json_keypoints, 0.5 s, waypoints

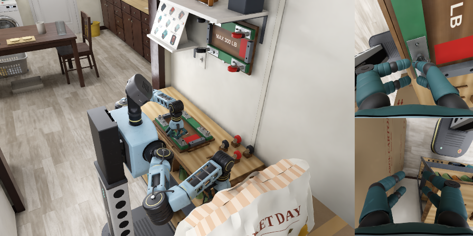R 231 -452 161, 1 0 -100, -16 99 0, 33, tips 19 -25 131, 19 25 131, -19 25 131, -19 -25 131. L 342 100 77, 1 0 -100, 96 -27 1, 0, tips 1 3 134, 19 -13 106, -19 -13 105, -19 13 106. Base. Camera -329 -1045 1129, 42 71 -57, 86 -50 1
{"right": {"points": [230.5, -452.3, 281.3, 235.6, -478.3, 161.2, 227.2, -425.5, 161.3], "thumb": [18.9, -24.7, 131.0], "index": [18.6, 25.0, 131.2], "middle": [-18.6, 25.3, 131.1], "ring": [-18.6, -25.3, 130.7]}, "left": {"points": [340.8, 100.5, 196.7, 351.9, 97.4, 76.8, 332.6, 102.9, 76.5], "thumb": [0.6, 3.4, 133.8], "index": [18.6, -12.8, 105.8], "middle": [-18.6, -12.5, 105.5], "ring": [-18.6, 12.6, 105.9]}, "base": [0.0, 0.0, 0.000]}

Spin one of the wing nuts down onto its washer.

{"right": {"points": [230.9, -449.9, 282.0, 235.9, -476.2, 162.0, 227.5, -423.4, 161.9], "thumb": [18.9, -25.2, 130.9], "index": [18.6, 25.5, 131.1], "middle": [-18.6, 25.4, 131.0], "ring": [-18.6, -25.4, 130.7]}, "left": {"points": [374.9, 111.3, 194.8, 385.3, 108.6, 74.8, 366.1, 114.0, 74.7], "thumb": [0.2, -0.7, 131.8], "index": [18.6, -13.2, 106.0], "middle": [-18.6, -12.9, 105.3], "ring": [-18.6, 12.2, 105.7]}, "base": [0.0, 0.1, 0.000]}
